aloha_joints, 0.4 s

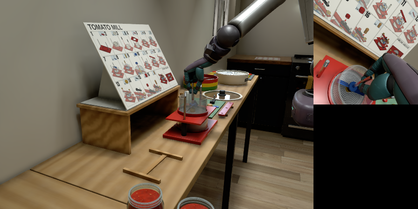R joints 2 22 38 111 -68 38 88, 509 193 167, 2 -1 -100, 100 -10 2, 0, tips 16 37 124, 16 55 126, 6 45 63, -10 43 56, -22 42 51. Torso joints 708. Base. Camera 195 1102 395, 44 -85 -29, -89 -46 0
[0.029, 0.387, 0.657, 1.938, -1.190, 0.660, 1.529, 0.00, 0.016, 0.037, 0.124, 0.016, 0.055, 0.126, 0.006, 0.045, 0.063, -0.010, 0.043, 0.056, -0.022, 0.042, 0.051, 0.708, 0.000, 0.000, 0.000]

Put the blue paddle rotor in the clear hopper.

[0.010, 0.406, 0.636, 1.950, -1.234, 0.647, 1.576, 0.00, 0.017, 0.050, 0.120, 0.019, 0.041, 0.120, 0.006, 0.045, 0.063, -0.011, 0.043, 0.056, -0.022, 0.042, 0.050, 0.708, 0.000, 0.000, 0.000]
